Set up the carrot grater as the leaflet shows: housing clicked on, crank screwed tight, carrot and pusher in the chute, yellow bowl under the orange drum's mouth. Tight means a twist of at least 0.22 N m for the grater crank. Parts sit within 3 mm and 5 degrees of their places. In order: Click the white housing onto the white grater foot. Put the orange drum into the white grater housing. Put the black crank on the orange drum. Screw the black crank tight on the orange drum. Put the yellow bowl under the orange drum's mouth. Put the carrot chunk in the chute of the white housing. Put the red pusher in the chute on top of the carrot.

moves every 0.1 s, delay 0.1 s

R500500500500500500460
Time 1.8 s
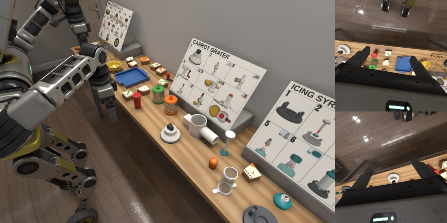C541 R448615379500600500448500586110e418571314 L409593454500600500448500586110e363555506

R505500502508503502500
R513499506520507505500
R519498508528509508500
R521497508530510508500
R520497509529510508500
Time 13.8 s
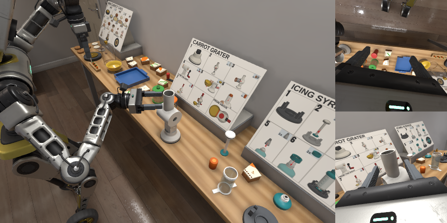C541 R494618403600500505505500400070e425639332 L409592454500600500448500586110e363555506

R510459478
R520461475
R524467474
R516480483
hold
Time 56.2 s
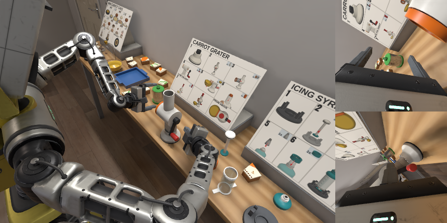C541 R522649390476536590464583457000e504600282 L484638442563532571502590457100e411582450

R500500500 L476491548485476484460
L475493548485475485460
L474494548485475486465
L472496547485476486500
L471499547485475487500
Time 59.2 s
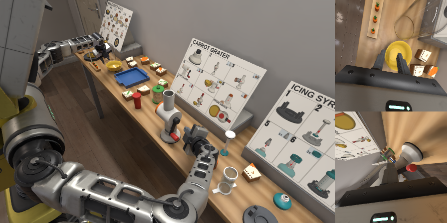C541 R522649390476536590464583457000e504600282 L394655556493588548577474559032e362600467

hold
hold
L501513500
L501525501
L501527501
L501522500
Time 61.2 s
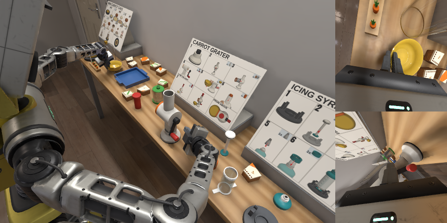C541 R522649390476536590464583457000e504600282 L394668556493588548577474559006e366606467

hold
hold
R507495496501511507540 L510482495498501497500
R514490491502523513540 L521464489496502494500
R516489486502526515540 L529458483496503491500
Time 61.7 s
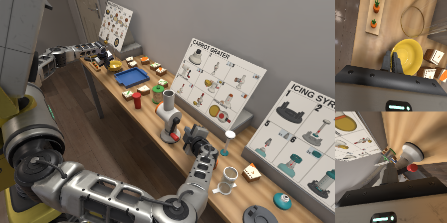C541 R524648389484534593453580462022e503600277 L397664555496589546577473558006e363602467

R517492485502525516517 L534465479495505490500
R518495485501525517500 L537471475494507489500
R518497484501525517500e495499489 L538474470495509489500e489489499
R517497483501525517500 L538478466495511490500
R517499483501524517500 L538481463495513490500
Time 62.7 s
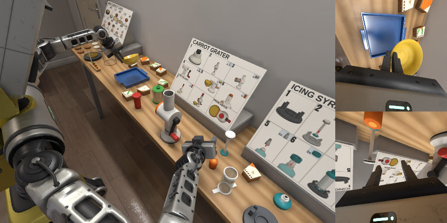C541 R543645371547544576412530537054e495600263 L437638518543588521583452529006e353597467

R513512483498523518500 L531493454500519491500e496500500
R512513484498523518500 L530496453501519492500e499502501
R510516486498523518500 L529499453502519493500e502503501
R506515490497519515500 L528501453504519494500
R504512493497514511500 L526503453505519495500
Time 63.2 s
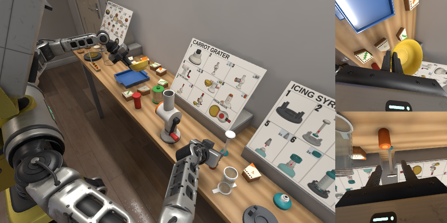C541 R549653362557565551431504572054e498599268 L454635493560580504580441498006e353598467

R501507497499508506500 L525507453506518497500
R500503499500503502500 L524510454508517498500
L522514455509517500500
L521517455510516501500e523502501
L520521456512515502500e524499501
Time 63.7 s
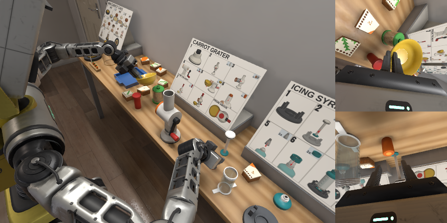C541 R550656361556571543439500579054e499599270 L467641467561579495572442462006e363600467

L518523458513514503500e530502499
L516526460513512505500e532505498
Re501498502 L516528461513512506500
L516531463513511507500
R501499500500500500500 L516529465512509506500
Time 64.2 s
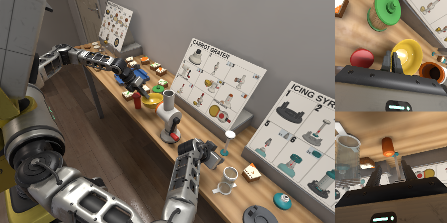C541 R550655361556570544439500579054e499599270 L477656444553585501563462432006e383602465

L514524471509506504500
R500500500 L512516478505504502500
L507509487
L503503495
hold
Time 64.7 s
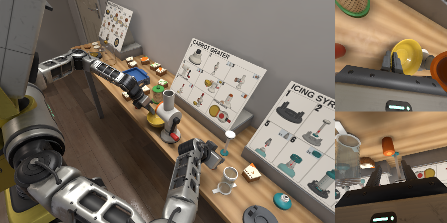C541 R550656361556571543439500579054e499599270 L484666432548587507559474423006e394605461

hold
hold
L501502500498500500500
L501504500497500499500
L500505500
L500505500
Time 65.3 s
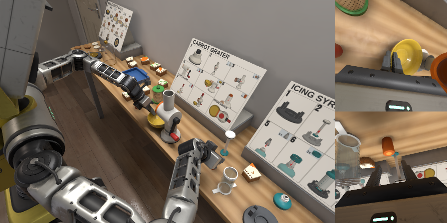C541 R550656361556571543439500579054e499599270 L484667432548587505559472424006e394606461

hold
hold
hold
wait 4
R500517500 L501499500500500500524
R500533500
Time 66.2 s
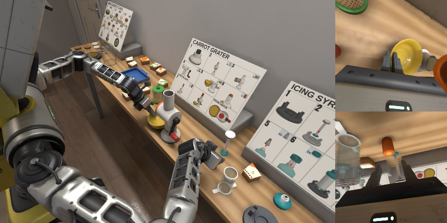C541 R550656361556570543439500579054e500600270 L484668432549587505559472424006e394607461

R499530500 L500500500
R499518500 L498498500
R500509500 L490486499501500500500
R500503500500500500460 L485476499502500501500
R500500500500500500460 L489483499502500501500
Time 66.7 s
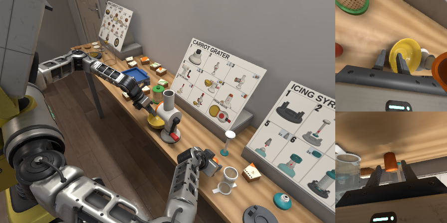C541 R550668361556571543439500579051e500603272 L482664432548587506559473424030e392604463

R500499499500500500464 L496494499
hold
R500499500
hold
hold
R499478501500499500500 L496481506503501501538
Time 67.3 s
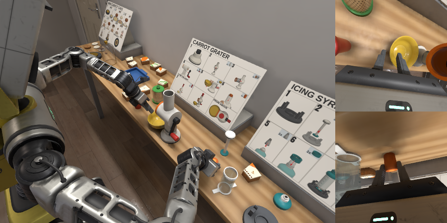C541 R550668361556571543439500579032e500603272 L480661432548588507559474423030e391603463

R498456503501498500500 L491463513505501502500
R495448505502497501500 L486459518506501503500
R493451507502495501500 L483466523506500504500
R491452511502494501500 L480474528506500504500
R488452514502494501500e499486499 L477482531506500505500
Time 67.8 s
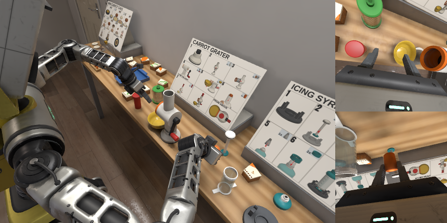C541 R547645363552570549434497575032e498597268 L473643441544589515559485421068e383592465

R484454517502493500500e501485503 L476493533506499505500
R481457519502493500500e503488507 L477503531505499505500
R479460522501493500500e505489511 L483512523504499505500
R476462525501492500500e506486514 L490518513504499504500
R474465527501492500500e507485519 L496514506502499503500
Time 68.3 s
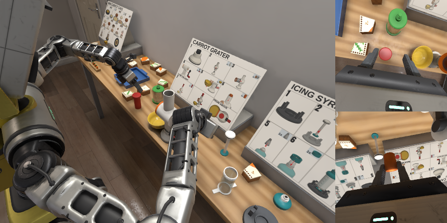C541 R537620374545569557425495566032e500589272 L461644456535590524561498420068e374592467

R473467528500492500500e507484521 L498506502
R471471530499492500500
R469473531499491499500 L500501500
R468477532499491499500
R467482533499491499500
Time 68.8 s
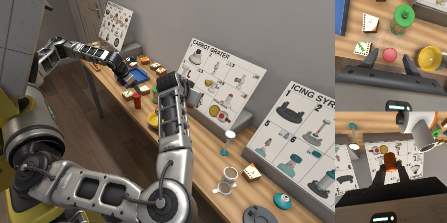C541 R521603390536569563415496552032e504580287 L461646457533591525561500421068e374593467

R467488534498491499500e503484532
R468495532498491498500e501485531
R476504524499493498500
R485510515499496499500
R493509506499498500500
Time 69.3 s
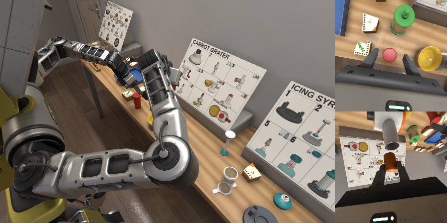C541 R505601406528570565408500539032e505575301 L461646457533591525561500421068e374593467

R498504502
R500501500
hold
hold
R500506499
R500513500
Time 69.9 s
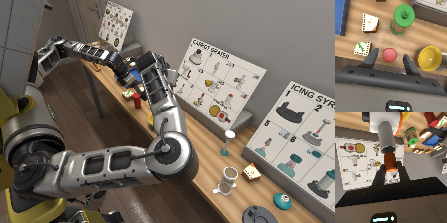C541 R503603407527571565408500538032e505576302 L461646457533591525561500421068e374593467

R500519500
R500521500
R500514500
hold
hold
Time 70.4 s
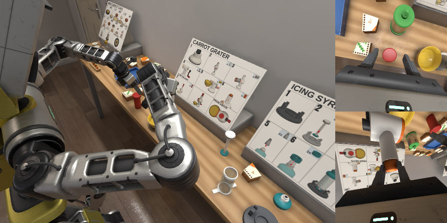C541 R503611407527571565408500538032e506580301 L461646457533591525561500421068e374593467

hold
R500499500500500500522 L500515500
L500529500
L500527500
R499498499 L500517500
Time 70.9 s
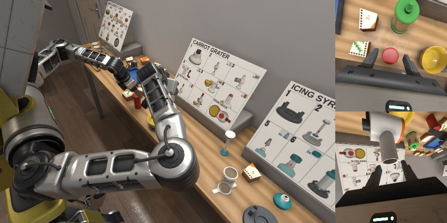C541 R503611407527571565408500538054e506579301 L461655457533591525561500421068e375596467

R497484492 L500508500
R495471486 L500503500501500500460
R495479489 L500500500501500500460
R498494496 L500499500500500500460
L500499500500500500490
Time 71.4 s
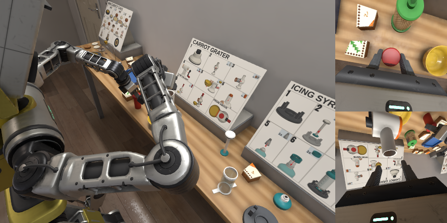C541 R502603403527571565408500538054e505577298 L461657457533591526561500421046e375597467

L500499500500500500490
L500499500500500500490
R500500500
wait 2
R511500486e498502483 L501478499500501500500
R522500471e496506467 L502456498500503500500
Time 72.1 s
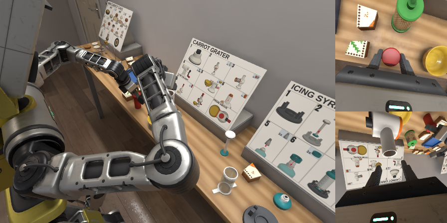C541 R502603402527571565408500538054e505577295 L461656457533591526561500421046e375596467

R526499464 L504447494501504500500
R526500466 L506449492501504500500e505476497
R525501468 L510451490501505500500
R525500467 L513452486501506500500
R526500466 L516455482501507500500
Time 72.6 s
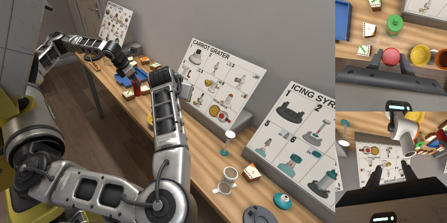C541 R516603384527571565408500538054e501583276 L464628453536590524554501416046e379584465

R524500469 L518457479500507500500
R514500481 L521460476500507500500
R504500494 L523462473500507499500e526478485
R501500500 L525465471500508499500e526478483
L526468470500508500500
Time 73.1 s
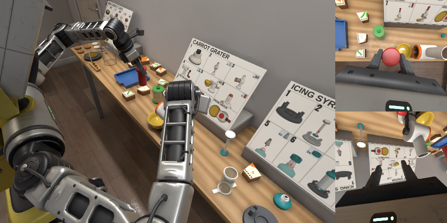C541 R525603373527571565408500538054e498586269 L476605440539590519542501409046e393572458

L528471467500508500500
L529474465500508500500
L530478464499509500500
L531482464499509500500
L531488463499509499500e528492469
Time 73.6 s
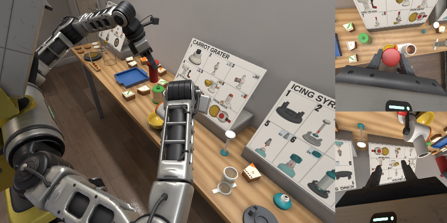C541 R525603373527571565408500538054e498586270 L492591421541591512526501403046e411565443

L529495464500509499500e525495470
L522504473500507500500e519501478
L514510484499505500500
L507509493
L502504498
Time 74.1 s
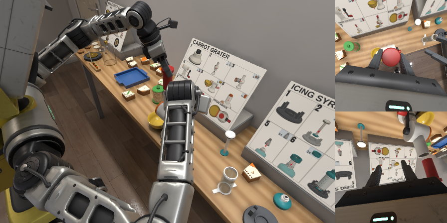C541 R525603373527571565408500538054e498586270 L504591406542591505513500401046e420566433

L500502500
hold
hold
hold
L500505500
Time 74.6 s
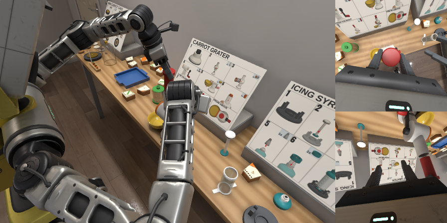C541 R525603373527571565408500538054e498586270 L504592406542591505513500401046e420566433

L500511500
L500516500501501500500
L500519500
L500521500500500500500
L500521500
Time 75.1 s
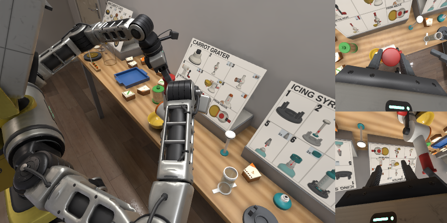C541 R525603373527571565408500538054e498586270 L504601406542591506513500401046e420570436

L500512500
hold
hold
L500500500500500500522
hold
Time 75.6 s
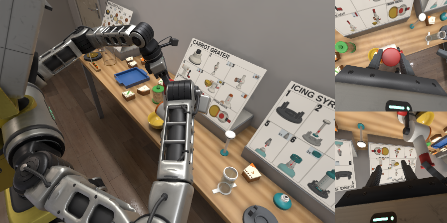C541 R525603373527571565408500538054e498586270 L504604406542591506513500401064e420572437

hold
hold
L499497500
L496482499500500499500
L493466499500500498500e493481497
L493459499500500496500
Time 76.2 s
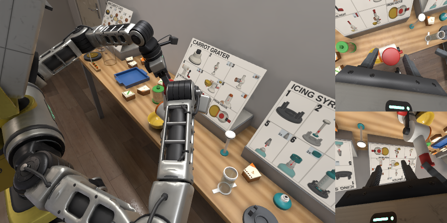C541 R525603373527571565408500538054e498586270 L503599406543590506513500401068e419568437

L495457499500500494500
L498457500500500493500
L500457500501500492500
L503457500501500492500
L505460501501499492500e495483489
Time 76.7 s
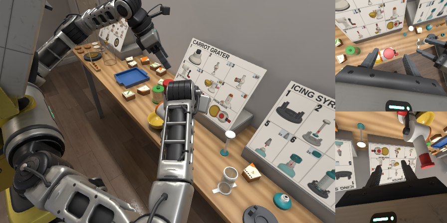C541 R525603373527571565408500538054e498586270 L502575406554584506513499401068e415559434

L504476500501500495500
L502493500500500498500
hold
hold
hold
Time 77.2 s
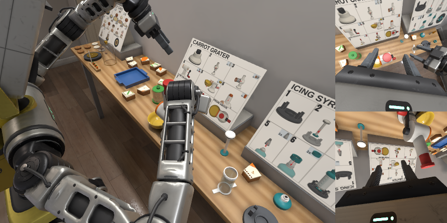C541 R525603373527571565408500538054e498586270 L503566406559580507513499401068e414556432

hold
hold
hold
hold
hold
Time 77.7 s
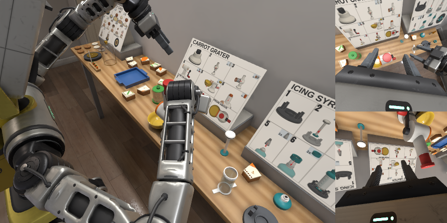C541 R525603373527571565408500538054e498586270 L503566406559580507513499401068e414556432

hold
hold
hold
hold
hold
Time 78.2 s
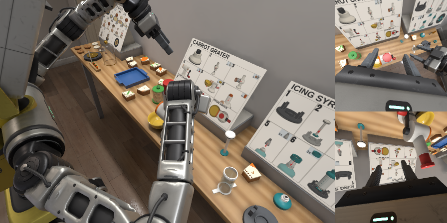C541 R525603373527571565408500538054e498586270 L503566406559580507513499401068e414556432

done
